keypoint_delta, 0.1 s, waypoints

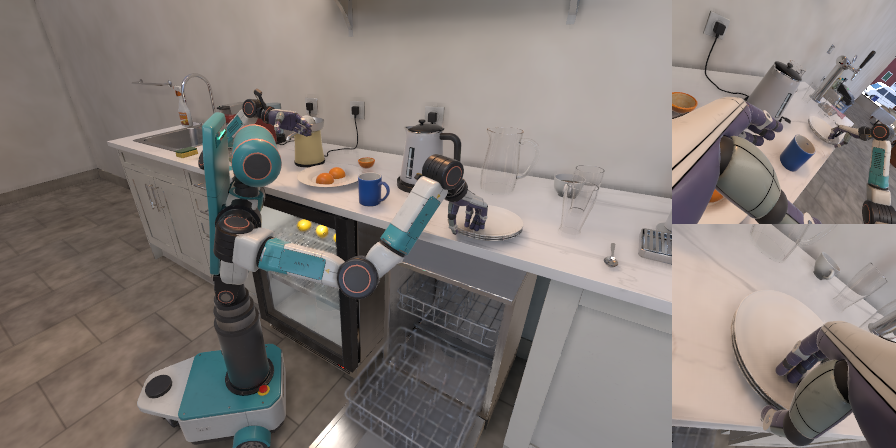R 326 478 859, 3 100 2, 87 -4 50, 36, tips 15 22 122, 21 73 123, 4 74 122, -12 73 120, -28 74 108. L -164 280 1275, 31 33 -89, -94 -3 -34, 93, tips 15 10 122, 21 -103 119, 4 -105 123, -13 -106 119, -28 -102 98. Camera 1232, -2 47 88, 100 5 0

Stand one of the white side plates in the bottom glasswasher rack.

R501505501506499506484501493t501514497i500494500m500496501r500498500l500497500 L502500500498500500498500499
